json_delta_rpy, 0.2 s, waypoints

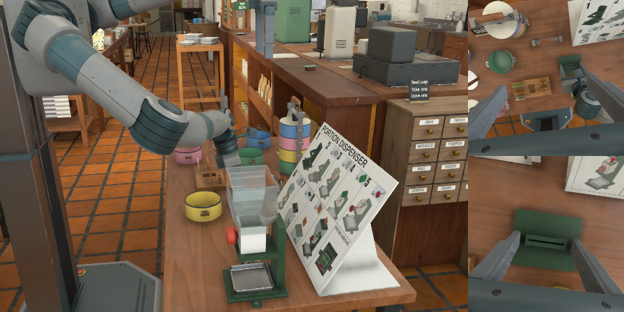R 580 -213 27, 26 0 -96, 1 -100 0, 82. L 663 -103 458, 0 0 -100, 0 -100 0, 128. Base. Camera 418 -1348 624, 11 92 -37, 99 -12 -2

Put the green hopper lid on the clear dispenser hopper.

{"right": {"position": {"x": 0.1, "y": -0.3, "z": 0.0}, "grip": 0.33}, "left": {"position": {"x": 0.1, "y": -0.1, "z": 0.0}}, "base": {"forward": 0.0, "left": -0.1, "turn_left": 0.0}}
